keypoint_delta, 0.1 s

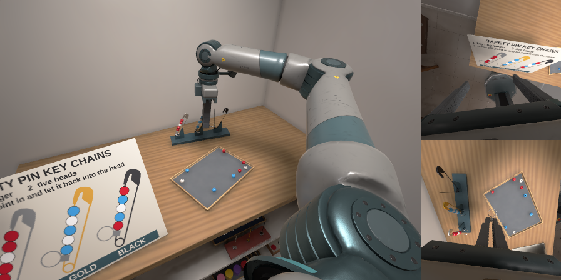R -17 415 656, -6 100 -1, 15 0 -99, 9. L -404 230 151, 0 100 0, 67 0 74, 128. Base. Head -48 37. Camera 1402, 0 60 80, 100 0 0

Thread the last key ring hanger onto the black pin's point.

R504487528510501500497501509 L500500500500500500500500500 B500500500
